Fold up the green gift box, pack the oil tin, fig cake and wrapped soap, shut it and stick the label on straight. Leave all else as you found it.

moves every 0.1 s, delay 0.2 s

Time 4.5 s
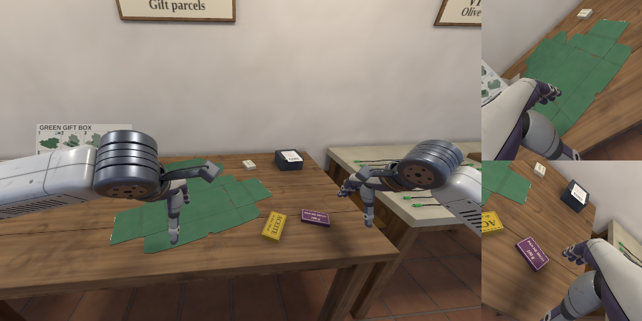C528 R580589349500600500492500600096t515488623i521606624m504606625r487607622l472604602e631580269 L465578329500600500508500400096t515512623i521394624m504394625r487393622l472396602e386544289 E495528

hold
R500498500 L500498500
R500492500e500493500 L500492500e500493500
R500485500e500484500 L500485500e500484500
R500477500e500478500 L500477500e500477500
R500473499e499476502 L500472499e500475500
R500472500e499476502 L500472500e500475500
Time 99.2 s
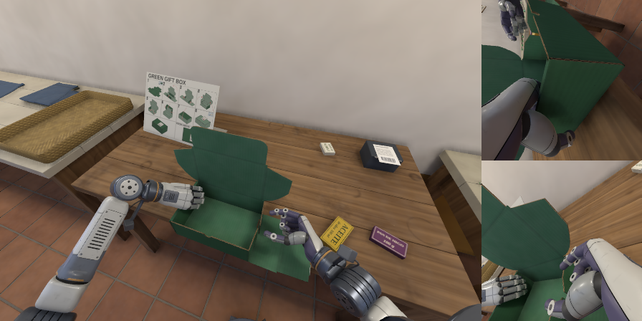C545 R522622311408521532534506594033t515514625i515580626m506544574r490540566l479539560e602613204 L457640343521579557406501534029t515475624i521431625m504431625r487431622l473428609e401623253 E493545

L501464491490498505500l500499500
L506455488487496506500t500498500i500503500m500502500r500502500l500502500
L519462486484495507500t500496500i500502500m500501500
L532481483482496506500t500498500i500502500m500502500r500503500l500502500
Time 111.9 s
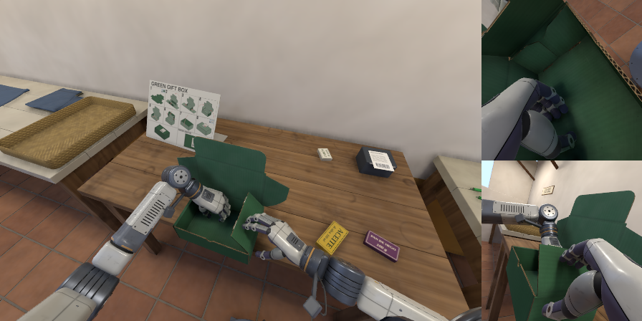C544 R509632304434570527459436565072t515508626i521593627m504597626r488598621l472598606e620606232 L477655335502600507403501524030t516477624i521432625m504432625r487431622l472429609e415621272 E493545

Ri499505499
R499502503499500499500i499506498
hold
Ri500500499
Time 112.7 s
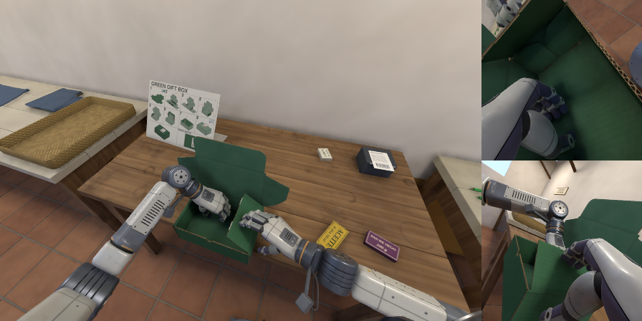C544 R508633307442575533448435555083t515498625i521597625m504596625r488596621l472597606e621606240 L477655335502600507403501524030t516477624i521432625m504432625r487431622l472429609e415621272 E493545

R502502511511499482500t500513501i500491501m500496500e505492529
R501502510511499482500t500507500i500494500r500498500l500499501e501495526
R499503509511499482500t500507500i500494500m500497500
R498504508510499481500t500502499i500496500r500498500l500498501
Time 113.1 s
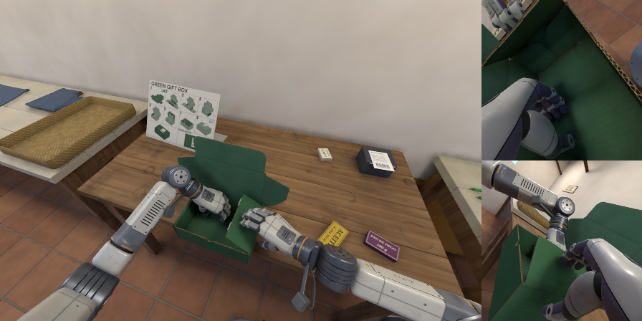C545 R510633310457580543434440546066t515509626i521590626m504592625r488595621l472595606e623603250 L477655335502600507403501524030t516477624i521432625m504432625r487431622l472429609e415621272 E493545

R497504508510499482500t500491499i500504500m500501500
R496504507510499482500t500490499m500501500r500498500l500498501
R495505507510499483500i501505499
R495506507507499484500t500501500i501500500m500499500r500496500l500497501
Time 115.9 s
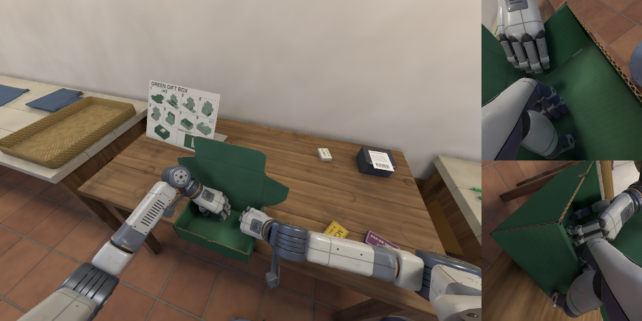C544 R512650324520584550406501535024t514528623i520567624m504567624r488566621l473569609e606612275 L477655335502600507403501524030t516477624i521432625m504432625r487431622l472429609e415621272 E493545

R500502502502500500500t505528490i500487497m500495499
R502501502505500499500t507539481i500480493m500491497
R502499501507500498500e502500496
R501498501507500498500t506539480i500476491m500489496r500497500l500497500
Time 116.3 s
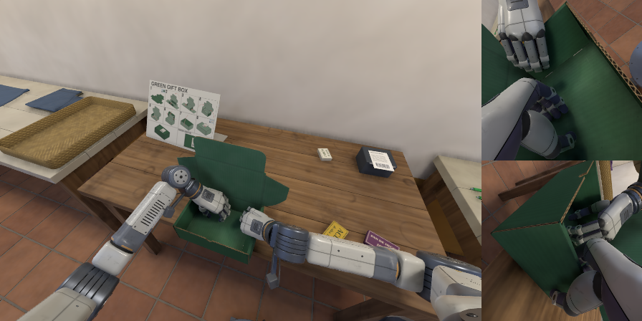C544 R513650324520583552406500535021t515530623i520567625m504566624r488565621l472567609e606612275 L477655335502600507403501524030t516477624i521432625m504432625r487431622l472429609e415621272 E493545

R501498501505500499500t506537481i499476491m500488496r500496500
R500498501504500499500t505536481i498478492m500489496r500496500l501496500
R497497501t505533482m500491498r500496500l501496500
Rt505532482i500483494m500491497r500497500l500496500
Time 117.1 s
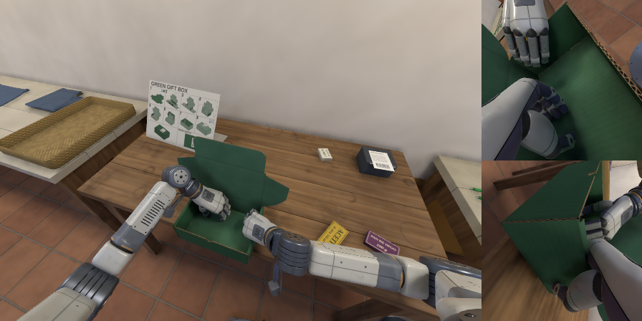C545 R515650323523577559406501535003t517539622i521557623m504558623r488559622l472560609e607612272 L477655335502600507403500524030t517477624i521432625m504432625r487431622l472429609e415621272 E493545

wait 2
R497500503t504531484i501486494m500493496
R497502503t503524489i502490496m500495497r501496498
R497506503t502517494i502494498m500497499r501497499
R498510503t502513495i501496499r500498499
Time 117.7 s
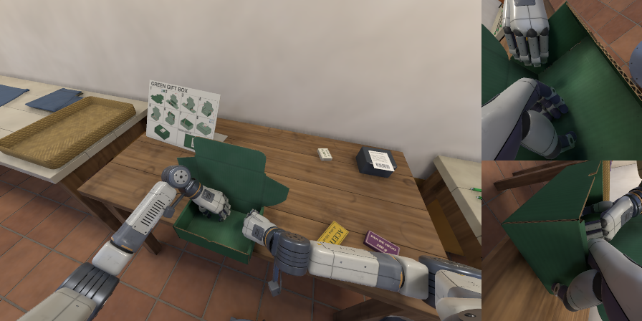C545 R515650323523577559406501535003t516539623i519557624m504557624r487557622l472558609e607612272 L477655335502600507403500524030t517477624i521432625m504432625r487431622l472429609e415621272 E493545

R498514502t502511496i500497499m500498499r500499499
R498517503t503510497i500499500m500498499
R499518503t502509497m501500500
R500520503t503509498m500501501
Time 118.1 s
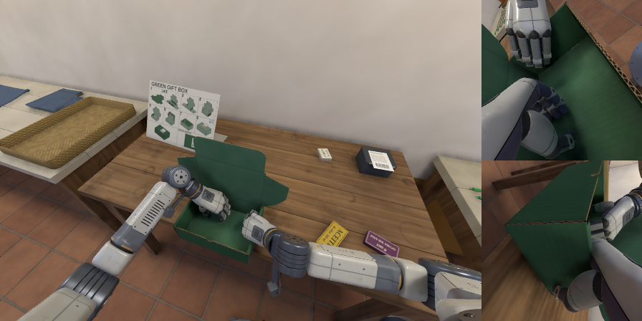C544 R514652323523577560406500535005t513536623i521557624m504557624r487557621l472558609e607613272 L477655335502600507403500524030t516477624i521432625m504432625r487431622l472429609e415621273 E493545

R500519503r500501500
Rt504509498
Ri500501500
hold
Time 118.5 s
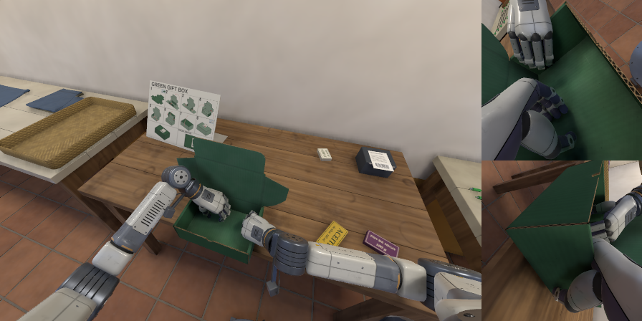C544 R513653323521579557407499535008t511534624i521556624m504558624r488557621l472558609e607613272 L477655336502600507403500524030t516477624i521432625m504432625r487431622l472429609e415621273 E493545

Rt505509498
hold
hold
R499502504499500500500 L499503504499500500500
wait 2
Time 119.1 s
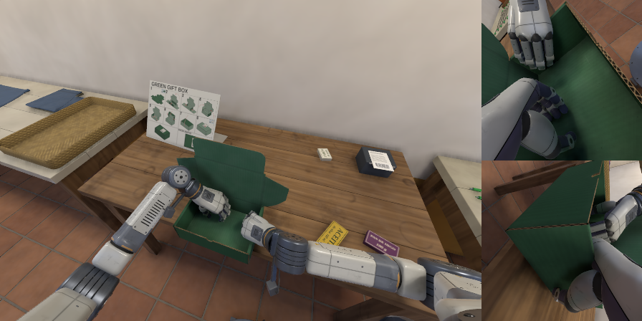C544 R513653323521580557406500535009t511533624i521557624m504558624r487558621l472558609e607613272 L477655335502600507403500524030t516477624i521432625m504432625r487431622l472429609e415621273 E493545

Rt502509498i500499500l500499500 Lt500498500
Rt502509498
Rl500499500 L500503500
R499500500 Lt500499500m500499500
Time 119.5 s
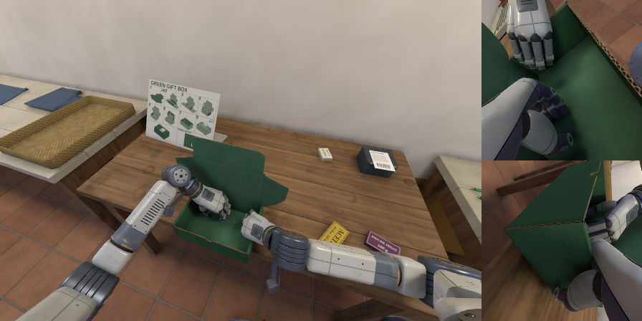C545 R514653323521581555407500536008t513535624i521558624m504558624r487558621l472558609e607613272 L477655335502600507403500524026t515474624i521433625m504432625r487431622l473428609e415621272 E493545

R499496500 L500504500i500499501
R497495505502498500500r500501500 L497504503500499499500t499500500
R494496512502497501500 L493504508500497500500
R490497519501495501500 L489505513500495500500i500498500
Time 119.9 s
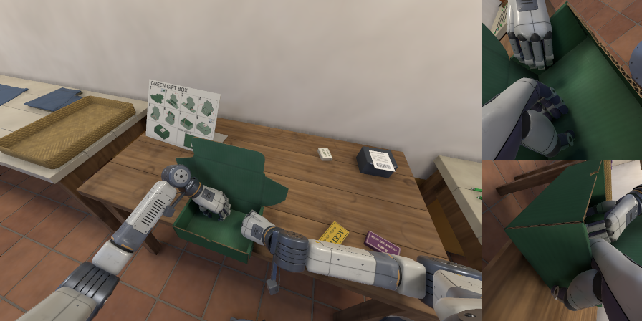C545 R514652322522581555407501536007t515535624i521558624m504558625r487558621l472557609e607613272 L477655335502600507403500524027t515474624i521433625m504431625r487431622l473428609e415621272 E493545

R488498524500494501500 L486505516500494500500
R486499527500493500500t499508497i500497499m500498499l500499500 L484504518500493500500
R485500528500493501500 L483505520500493500500
R484499530500492501500m500498500 L482505521500492500500
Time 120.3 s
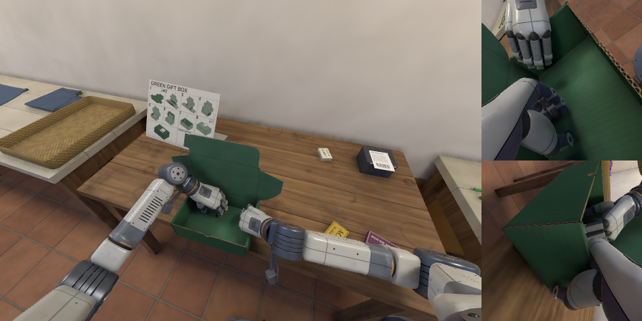C545 R511652329519580557405500530007t515535624i521558624m504558625r487559621l472557609e605611276 L473655339502600507402501519027t515474624i521434625m504431625r487431622l473428609e415620273 E493545

R484499532500492501500t499509497i500498500m500499500l500499500 L481504522500492500500
R483499533500492500500 L481504522500492500500t500501500
R482500533500492500500 L480505523500492500500
R483499532500492500500 L481504522500492500500
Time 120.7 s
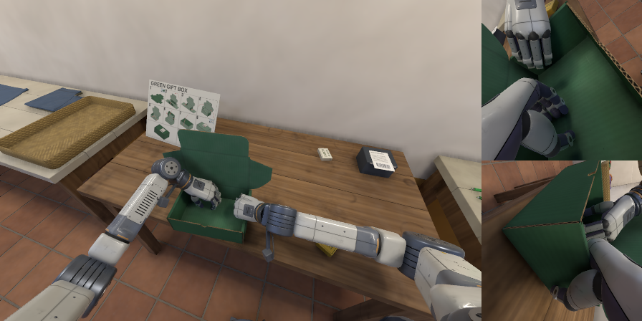C545 R505651341512580559402500521007t515535624i521557624m504557625r487559621l472557609e601609285 L467655347501600507400500509027t515474624i521433624m504431625r487431622l473428609e414618275 E493545

R483499531500492501500t498509497l501499500 L482504521500492500500t500498500i500499501
R485500529500492501500 L484504520501492500500t500497500m500501500
R485500527500493500500e487486522 L484505519501493500500
R487499523500494500500e488486520 L486509516500494500500t500498500
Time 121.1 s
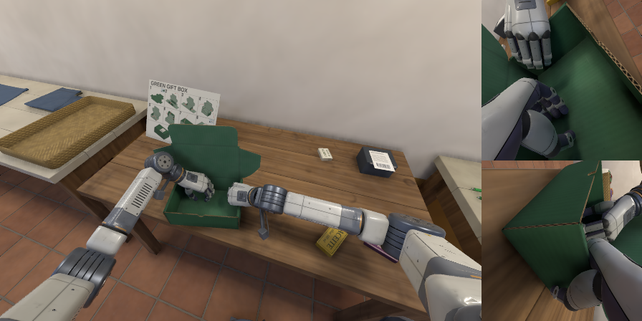C545 R498651355505580560400500509007t515535624i521556625m504557624r487559621l473557610e594604296 L459655356500600507400501497027t516475624i521434625m504431625r487431622l473428609e413614279 E493545

R488499520500495500500t499508498 L488514514500495500500t499499500
R492499513t500504499i500499500 L492516509500496500500m500499500
R495499507501498501500t501500500i500501500m500501500l500501500 L494516505t498500500i500498500
R498500503t500499499i500503500m500503500r500503500l500503500
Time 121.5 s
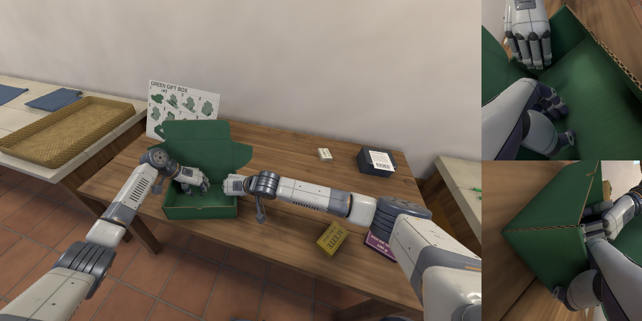C545 R494651363501580560400500501007t514535624i521556625m504557624r487559621l473556610e591600302 L455655362500600507400501490026t517474624i521433625m504432625r487431622l473428609e413613282 E493545

R500501502501499500500t499503499i500501500m500501500r500501500l500502500 Lt498501500
R500501502t499502499i500502500m500502500r500502500l500502500 Lt498500501i499500501
R501501503500499500500t499501499i500503500m500503500r500503500l500503500 Lt498499500i499501500
R500496502498499500500t500491499i500511500m500511500r500510500l500511500
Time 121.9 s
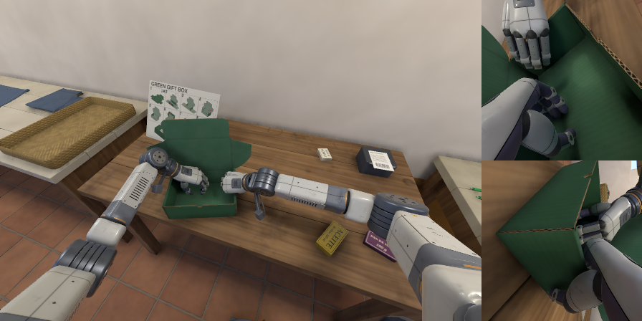C544 R493650365499579561400499499013t515530625i521558624m504559624r487561621l473558610e590599304 L454655363500600507401501489026t518473623i522432625m504431625r487431622l473428609e413612283 E493545

R500490500496500500500t500496500i500506501m500504501r500503501l500507500 L496516502m500501500
R500484497495500499500t500490500i500511501m500510501r500509501l500510500
R500481496494500500500t500498500i500503500m500503500r500502500
R503477493491502503500t501495500i500507500m500507500r500507500l499509500
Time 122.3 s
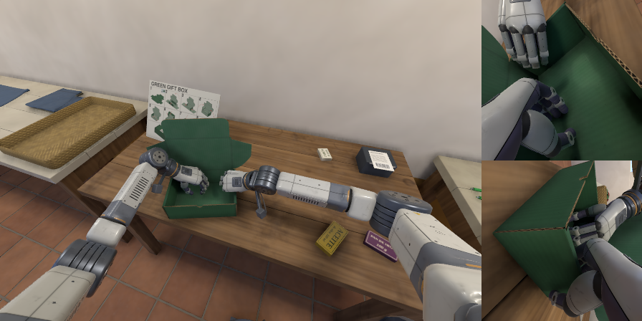C544 R493647364498581559400499498025t514525624i521566625m504566625r487567621l473567610e592596305 L454655363500600507401501489025t518473623i521432624m504431625r487431622l473428609e413613283 E493545

R507473490488505507500t501499500i500502500m500502500r500502500l499504500
R512472489487508510500t500497500i500504500m500503500r500504500l500504500
R516476492487509512500t500498500m500502500
R521482496486511512500
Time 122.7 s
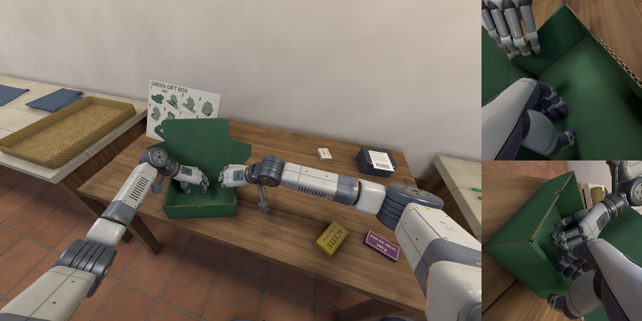C544 R495637360495587549400493503036t515521624i521572625m504572625r487573622l472575610e597592305 L454655363500600507401501489025t518472623i521432624m504432625r487431622l473428609e413612283 E493545

R524487501485512511500
R526492506485512509500
R527495511485512508500i500501500m500501500r500501500
R528499515485513508500
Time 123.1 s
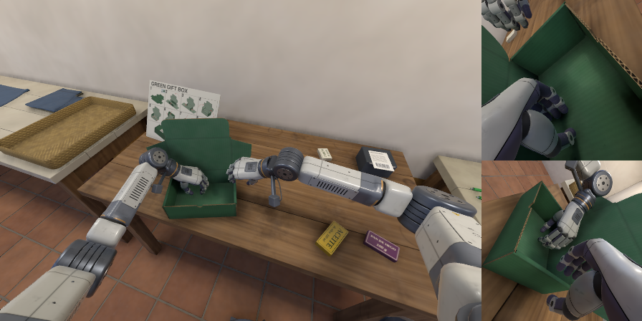C544 R503629357487593534404479520039t515520624i521574625m504574625r487575621l473577610e606589299 L454655364500600508401501489025t518472623i521432624m504432625r487431622l473428609e413612283 E493545

R528503517485513508500t500499500l500501500
R527505520485513507500
R524506523485512506500t500499500
R519507526484512507500
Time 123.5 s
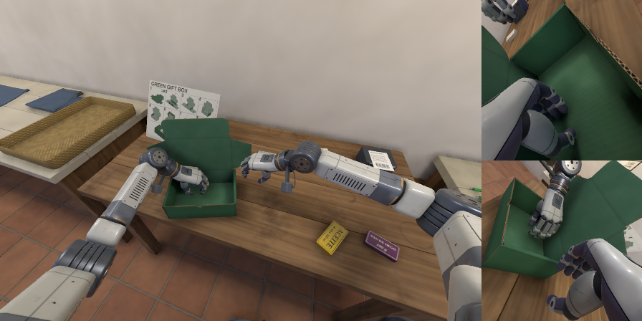C544 R514628360481596518412475541041t515519624i521575625m504575625r487576621l473577610e611587295 L454655364500600508401501489025t518472623i521432624m504432625r487431622l473428609e413613283 E493545

R515508527484511507500t500499500i500501500m500501500r500501500l500501499
R509507528483510508500
R502505529483509508500
R492502529483508509500e477503519
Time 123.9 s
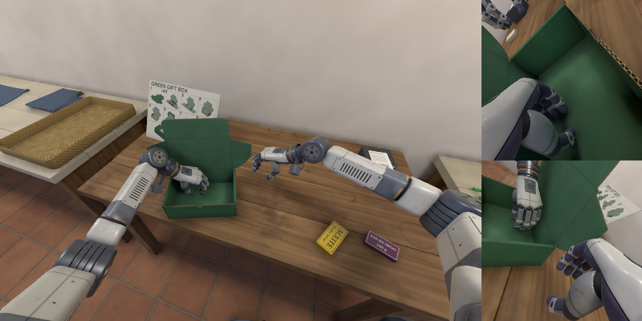C544 R521630367474596503421477557042t515518624i521575625m504575625r487576621l473578609e611587296 L454655364500600508401501489025t518472623i521432624m504432625r487431622l473428609e413613283 E493545

R481499529483506510500
R473497526485504510500
R469495521487502509500
R476496514492501506500
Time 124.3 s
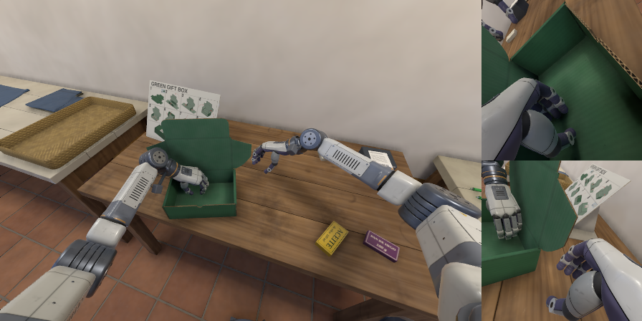C544 R519630377461591484431482570043t515518624i521576625m504576625r487576621l473578609e602589303 L454655364500600508401501489025t518472623i521432624m504432625r487431622l473428609e413613283 E493545

R488499508496501503500
hold
hold
hold
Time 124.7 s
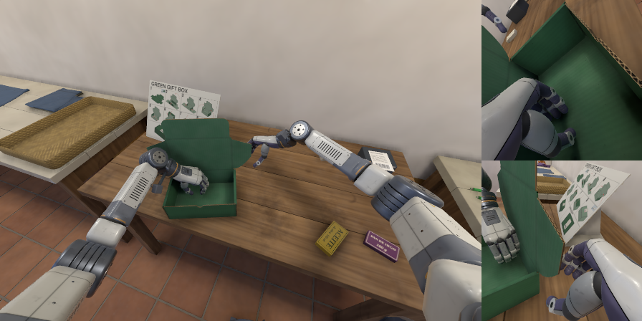C544 R510627381452584474434485573043t515518624i521576625m504576625r487576621l473578609e592591309 L455655363500600508401501489025t518472623i521432624m504432625r487431622l473428609e414613283 E493545

hold
hold
R499504504
R499505504
hold
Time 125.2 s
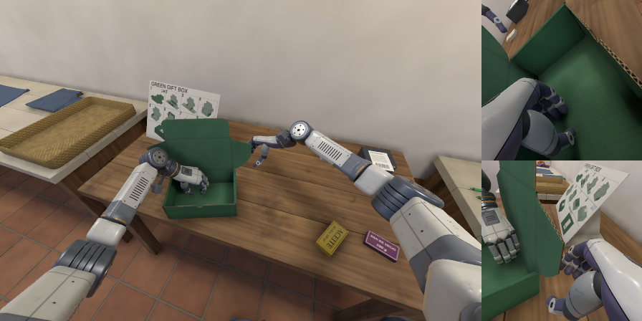C544 R510627381452584475434484573043t515518624i521576625m504576625r487576621l473578609e592591308 L454655364500600508401501489025t518472623i521432624m504432625r487431622l473428609e413613283 E493545

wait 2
L498516502
R503503503 L500516503 B500500502
R507503502500501500500 L504516504499501501500 B500500506
R512503502500503500500 L509516505499502501500 B500500511
R516503502499503500500 L513516506500503500500 B500500514
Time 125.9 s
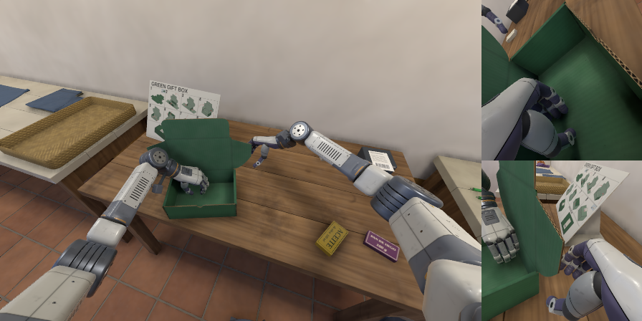C544 R510628382452584475434484573043t515518624i521576625m504576625r487576621l473578609e592591308 L455655364500600507401501489025t518473623i521432624m504432625r487431622l473428609e414613283 E493545

R520502502499504500500 L516516507500503500500 B500500517
R523502501499504500500 L518516508499503500500 B500500519
R525503500500505500500 L521516508499504501500 B500500521
R525503500500504500500 L521516508499504501500 B500500522
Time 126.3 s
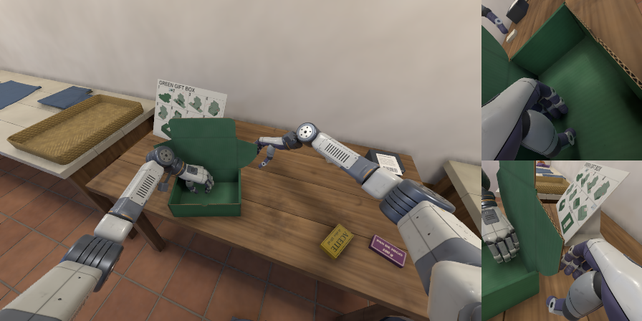C544 R516628381451584476437484576043t515518624i521576625m504576625r487576621l473578609e597591305 L460655365501600508400501493025t518472623i521432624m504432625r487431622l473428609e417612286 E493545

R526503500500504499500e520494488 L521516507500504500500 B500500522
R524502500499504500500 L519516507500504500500 B500500521
R522502499499504500500 L518516506499504501500 B500500519
R518503499499503500500 L515516505499503501500 B500500516
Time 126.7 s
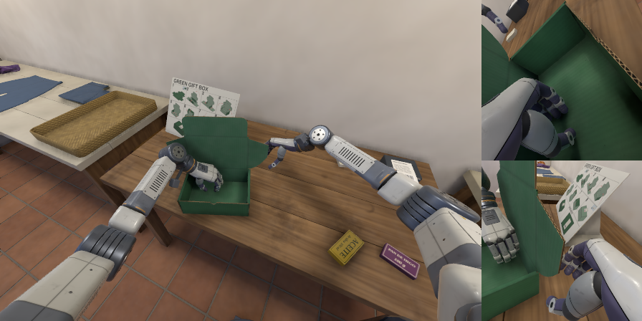C544 R528628380450584480442484580043t515518624i521576625m504576625r487576621l473578609e606589300 L471655368501600508400501499025t518472623i521432624m504432625r487431622l473428609e425609290 E493545

R514503500500503500500 L511516504499502501500 B500500512
R510503501 L506516503 B500500508
L502516503500501501500 B500500504
R502502503
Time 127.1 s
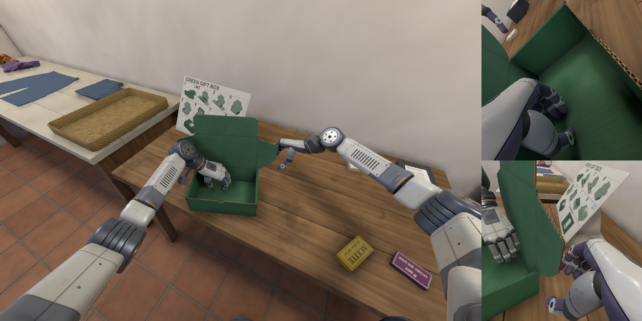C544 R534628378449584482446484582043t515518624i521576625m504576625r487576621l473578609e610588296 L477655369502600507400501503025t518472623i521432624m504432625r487431622l473428609e429607293 E493545

L498516502
hold
hold
R499500494495503499500 L500503503500500500500
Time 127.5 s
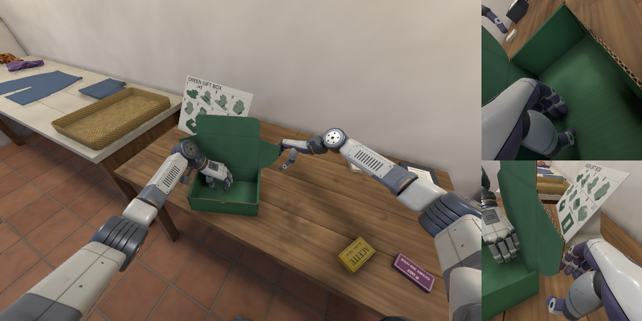C544 R536628378449584483446484583043t515518624i521576625m504576625r487576621l473578609e611588295 L478655369501600508400501504025t518472623i521432624m504432625r487431622l473429609e430607294 E493545

R498498484491506499500
R496498477490508498500
R494498475494508498500
R490500474502508496500
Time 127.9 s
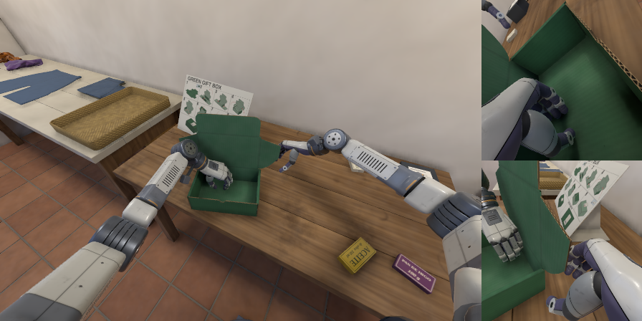C545 R535627372449583479450491586043t515518624i521576625m504576625r487576621l473578609e614586292 L479655368502600508400501505025t516472623i521433624m504432625r487431622l473428609e430607292 E493545

R486502475509508495500 L499503500
R483502478513507496500 Lt501500501i500498501
R482501482513506497500 Lm500499500
R481500486512506497500 Lt501501501
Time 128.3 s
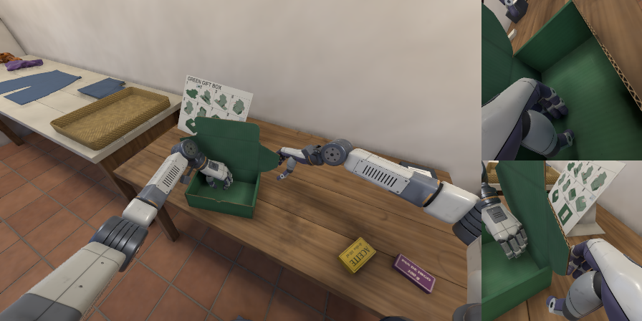C545 R532627364451587489460489591043t515518624i521576625m504576625r487576621l473578609e620582287 L478655369501600508400501505024t514473623i521434624m504432625r487431622l474428609e430607293 E493545

R478498490511506496500
R474497494511507495500
R471496498512510494500i502499501
R469495503512512493500 Li500497501
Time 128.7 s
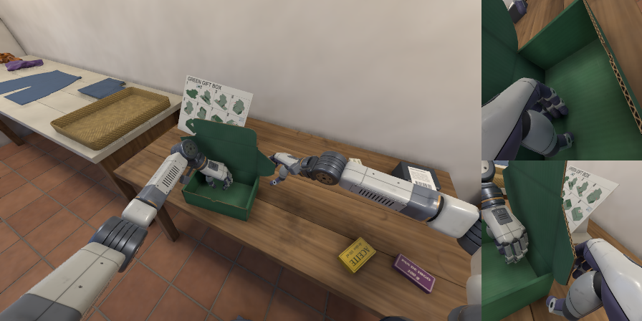C545 R525626359456589508468476592043t515518624i520576625m504576625r487576621l473578609e621585284 L478655369501600509400500505028t512476624i520434625m504431625r487431622l476429609e430607293 E493545

R468495509512513492500e463534516
R471497515512514491500i502499500e458531519
R476500521512515491500e456528518
R481504525512515490500
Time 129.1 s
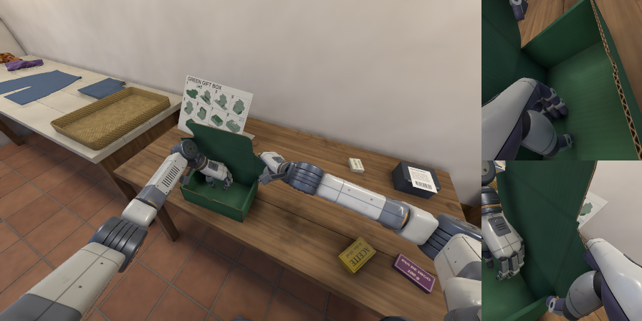C545 R514624362467590529480464591043t515518624i522576626m504576625r487576621l473578609e611597287 L478655369501600509400501505028t511476624i520434625m504431625r487431622l476429609e430607293 E493545

R485507527511514490500i499500499
R490509528508510492500 Li501498500
R494511526504506495500i499500500
R498511519501503496500
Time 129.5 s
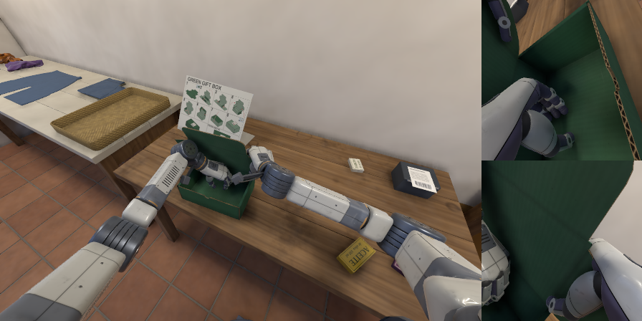C545 R509623371483587547492451587043t515518624i522576625m504576625r487576621l473578609e595607293 L478655369501600509400501504029t513476625i520433625m504431625r487431622l473428609e430607293 E493545

R499511509500501496500
R498508495499499491500t499500500
R497504482498496485500
R495500473498494481500e499493508
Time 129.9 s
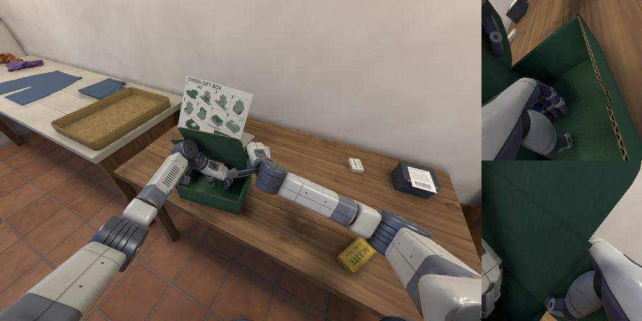C545 R508623375488586549491450586043t516517624i521576626m504576625r487576621l473578609e591608296 L478655369501600508400501504029t513476625i521432625m504431625r487431622l473428609e430607293 E493545

R493496467498493480500e497492510
R492495465498494480500e493493511
R492494468498494482500
R494496480498496488500
